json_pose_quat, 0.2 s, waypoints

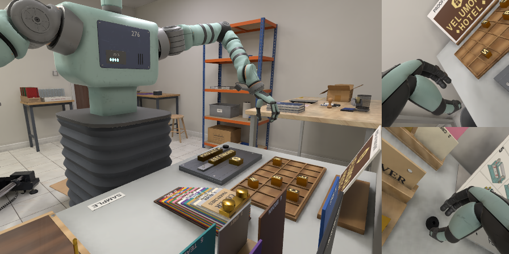R 415 -649 31, 0 0 -100, 97 -25 0, 35, tips 13 16 104, 18 63 105, 3 63 105. L 385 424 143, 0 0 -100, -100 0 0, 34, tips 13 -16 105, 20 -63 105, 5 -63 106. Base. Camera 714 -420 303, -64 74 -22, 76 65 0
{"right": {"position": [0.415, -0.649, 0.031], "rotation": [0.002, -0.792, -0.611, 0.001], "gripper": 0.035, "thumb": [0.013, 0.016, 0.104], "index": [0.018, 0.063, 0.105], "middle": [0.003, 0.063, 0.105]}, "left": {"position": [0.385, 0.424, 0.143], "rotation": [0.000, -0.707, 0.707, 0.001], "gripper": 0.034, "thumb": [0.013, -0.016, 0.105], "index": [0.020, -0.063, 0.105], "middle": [0.005, -0.063, 0.106]}, "base": [0.000, 0.000, 0.000]}

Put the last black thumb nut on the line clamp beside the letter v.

{"right": {"position": [0.415, -0.648, 0.017], "thumb": [0.013, 0.015, 0.104], "middle": [0.004, 0.063, 0.105]}, "left": {"gripper": 0.035, "index": [0.019, -0.063, 0.105]}}
